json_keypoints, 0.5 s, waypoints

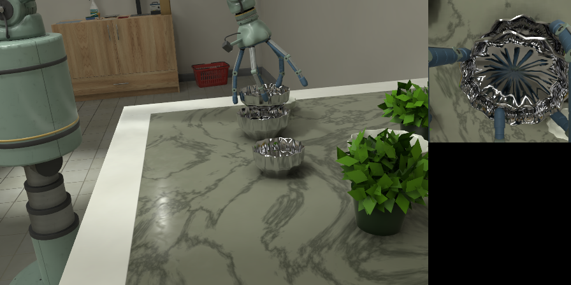R 412 -622 138, 17 -24 -96, 94 32 9, 99, tips 0 -68 191, 102 -33 189, 45 62 190, -13 18 187, -102 -33 189. Camera -585 -1264 446, 70 61 -36, 64 -77 -7
{"arm": {"points": [390.9, -594.0, 252.6, 355.1, -641.2, 132.3, 467.9, -603.5, 143.3], "thumb": [0.0, -68.0, 191.5], "index": [102.4, -33.3, 189.1], "middle": [45.2, 62.3, 190.2], "ring": [-13.4, 18.4, 187.2], "little": [-102.4, -33.3, 188.8]}}

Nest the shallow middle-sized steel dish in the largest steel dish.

{"arm": {"points": [391.9, -593.4, 228.0, 362.9, -638.3, 108.5, 461.9, -605.1, 118.0], "thumb": [2.0, -43.9, 189.5], "index": [103.0, -33.4, 189.6], "middle": [13.3, 45.3, 190.2], "ring": [-13.7, 18.5, 187.3], "little": [-102.2, -33.2, 188.9]}}
